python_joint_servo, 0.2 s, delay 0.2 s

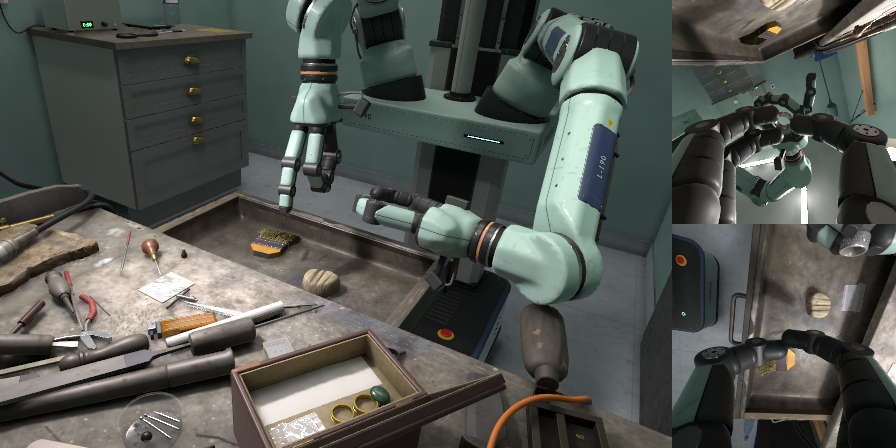R joints -33 53 -25 88 -5 47 -9, 661 -25 136, 10 11 -99, 98 13 12, 33, tips 0 -7 158, 15 6 159, -15 90 178. L joints 13 79 -9 49 24 123 77, 700 89 158, -13 -99 -1, 94 -13 31, 10, tips 0 19 159, 15 -15 161, -15 -12 161. Torso joints 461. Camera 1310 371 453, -78 -43 -45, -51 86 6
right.servo_j([-0.577, 0.930, -0.433, 1.535, -0.085, 0.813, -0.154])
right.gripper.move(0.033)
right.move_thumb(0.000, -0.007, 0.158)
right.move_index(0.015, 0.006, 0.159)
right.move_middle(-0.015, 0.090, 0.178)
left.servo_j([0.225, 1.378, -0.164, 0.851, 0.426, 2.152, 1.337])
left.gripper.move(0.010)
left.move_thumb(0.000, 0.019, 0.159)
left.move_index(0.015, -0.015, 0.161)
left.move_middle(-0.015, -0.012, 0.161)
torso.move(0.461)

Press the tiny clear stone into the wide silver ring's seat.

right.servo_j([-0.465, 0.836, -0.299, 1.600, -0.127, 0.742, -0.428])
right.gripper.move(0.032)
right.move_thumb(0.000, -0.007, 0.157)
right.move_index(0.015, 0.007, 0.159)
left.gripper.move(0.000)
left.move_thumb(0.000, 0.014, 0.157)
left.move_index(0.015, -0.008, 0.157)
left.move_middle(-0.015, -0.009, 0.160)
